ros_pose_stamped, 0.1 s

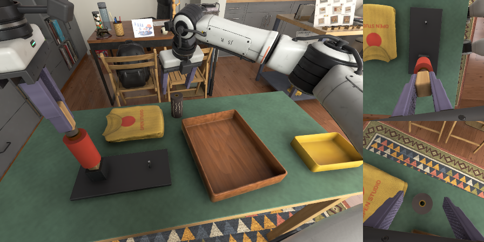R 664 -212 133, 38 1 -93, 4 -100 0, 86. L 472 106 235, 0 0 -100, -100 1 0, 25. Base. Head -22 43. Camera 147 -30 472, 68 -27 -69, -37 -93 0
right_pose: {position: {x: 0.6637, y: -0.2124, z: 0.1335}, orientation: {x: -0.981, y: -0.021, z: -0.192, w: 0.003}}
right_gripper: {position: 0.0860}
left_pose: {position: {x: 0.4719, y: 0.1055, z: 0.2353}, orientation: {x: 0.703, y: -0.711, z: 0.000, w: 0.000}}
left_gripper: {position: 0.0253}
base: {forward: 0.0000, left: 0.0000, turn_left: 0.000}
head: {pan: -0.379, tilt: 0.756}

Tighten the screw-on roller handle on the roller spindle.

right_pose: {position: {x: 0.6636, y: -0.2125, z: 0.1335}, orientation: {x: -0.981, y: -0.021, z: -0.192, w: 0.002}}
left_pose: {position: {x: 0.4719, y: 0.1054, z: 0.2353}, orientation: {x: 0.527, y: -0.850, z: 0.000, w: 0.000}}
left_gripper: {position: 0.0000}
base: {forward: -0.0001, left: 0.0000, turn_left: 0.000}
